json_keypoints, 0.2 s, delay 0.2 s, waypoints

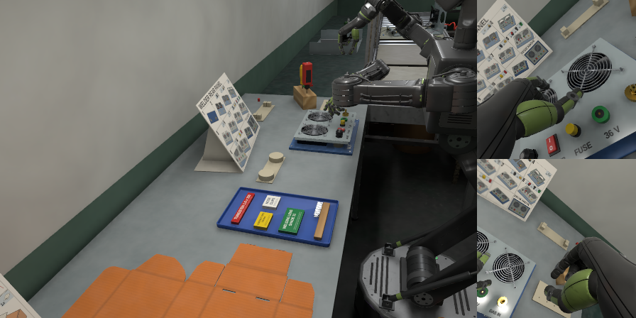R 400 -272 332, 0 -2 -100, 100 -1 0, 4, tips 16 33 124, 16 60 126, 6 43 74, -10 40 66, -21 39 59. L 386 -144 110, 8 1 -100, -100 1 -8, 27, tips 66 -63 106, 18 -122 114, 2 -89 126, -13 -62 114, -24 -46 89. Base. Camera 248 1344 690, 34 -81 -47, -93 -35 -7
{"right": {"points": [399.5, -269.8, 452.1, 387.8, -271.6, 332.1, 411.9, -271.8, 332.1], "thumb": [15.6, 32.9, 123.9], "index": [15.7, 60.5, 125.6], "middle": [6.3, 43.5, 73.8], "ring": [-9.8, 40.4, 66.0], "little": [-21.2, 38.9, 59.3]}, "left": {"points": [377.1, -145.6, 229.3, 362.7, -144.0, 107.8, 409.9, -144.4, 111.5], "thumb": [66.4, -63.2, 106.1], "index": [17.5, -122.0, 114.2], "middle": [2.4, -88.9, 126.3], "ring": [-13.3, -62.3, 113.7], "little": [-24.0, -45.9, 88.5]}, "base": [0.0, 0.0, 0.000]}

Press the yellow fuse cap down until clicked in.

{"right": {"points": [399.5, -268.7, 452.2, 387.4, -271.0, 332.2, 412.3, -271.3, 332.3], "thumb": [15.4, 32.9, 123.8], "index": [15.6, 61.3, 125.3], "ring": [-9.9, 40.2, 65.3], "little": [-21.5, 39.2, 58.4]}, "left": {"points": [376.9, -145.8, 229.3, 364.0, -143.8, 107.9, 408.6, -144.4, 111.4], "thumb": [56.4, -103.2, 74.1], "index": [25.5, -138.0, 102.3], "middle": [4.6, -147.6, 107.8], "ring": [-17.3, -138.3, 103.7], "little": [-41.0, -120.9, 87.5]}, "base": [-0.1, -0.5, 0.000]}
